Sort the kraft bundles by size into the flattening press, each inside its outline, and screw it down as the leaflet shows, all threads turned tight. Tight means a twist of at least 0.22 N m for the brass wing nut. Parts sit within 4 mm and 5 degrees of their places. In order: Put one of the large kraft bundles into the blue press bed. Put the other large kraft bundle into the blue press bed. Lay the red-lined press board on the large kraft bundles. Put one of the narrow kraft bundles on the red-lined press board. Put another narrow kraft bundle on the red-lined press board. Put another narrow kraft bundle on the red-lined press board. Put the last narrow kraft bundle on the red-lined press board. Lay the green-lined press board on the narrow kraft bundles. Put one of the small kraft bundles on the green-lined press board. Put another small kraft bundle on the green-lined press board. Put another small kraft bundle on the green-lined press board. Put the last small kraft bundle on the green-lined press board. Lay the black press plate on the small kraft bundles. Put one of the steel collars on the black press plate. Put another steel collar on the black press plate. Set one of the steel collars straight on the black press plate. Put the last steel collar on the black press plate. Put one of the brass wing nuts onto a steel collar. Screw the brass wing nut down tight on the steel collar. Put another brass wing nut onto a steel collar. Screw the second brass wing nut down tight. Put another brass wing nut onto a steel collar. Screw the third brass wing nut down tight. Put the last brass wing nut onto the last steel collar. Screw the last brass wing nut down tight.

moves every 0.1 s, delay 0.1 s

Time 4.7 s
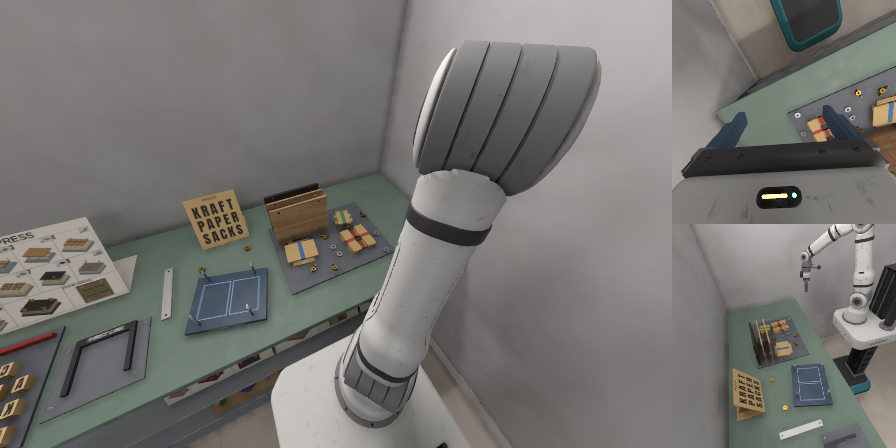C546 R567629369501600500400501496110e532520298

R448526517501518501500
R448526517500519501500
R449526517500519501500
R449526517501518500500
R448526516501518500500
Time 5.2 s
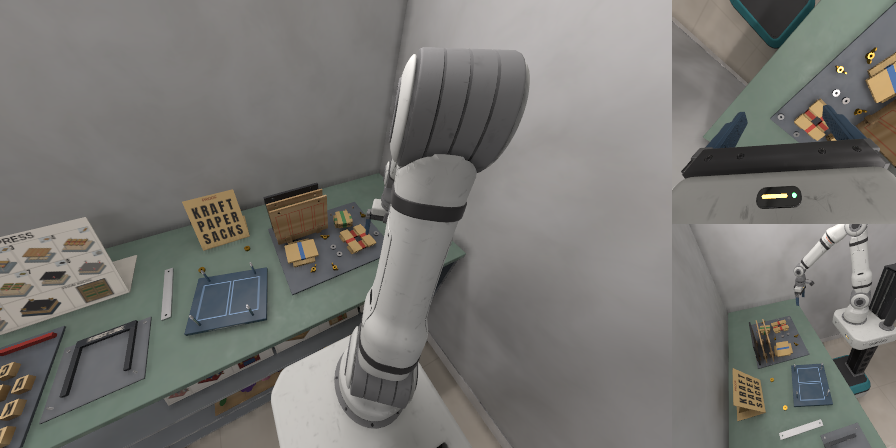C546 R541643377501600500404501528110e528522307

R448526516500518501500
R448526517500518501500
R449526518500518501500
R448526517501518500500
R448526517501519501500
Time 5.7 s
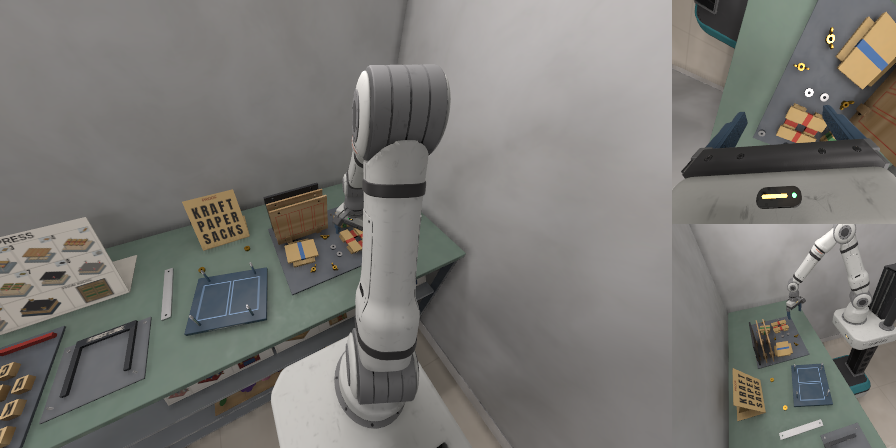C546 R514656385501600499418501557110e520527322

R448526517501518501500
R449526518500518501500
R448526518500518500500
R448526517500519500500
R448526517501518501500
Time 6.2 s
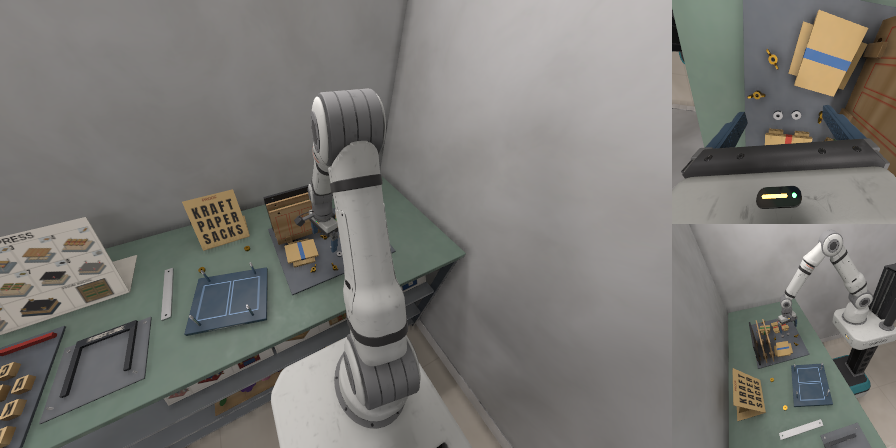C546 R488669394501600499440501580110e506537336

R450526517501518501500
R454526516501517501500
R465524512500514500500
R478520507500510501500
R491512503500506501500
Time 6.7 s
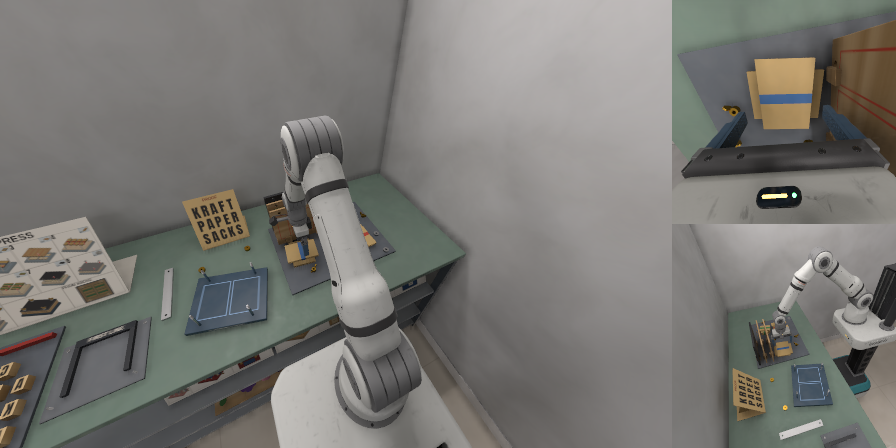C546 R467682400501600499465501594110e492550346

hold
hold
R500500500
hold
R500504500501500500500
R500510498
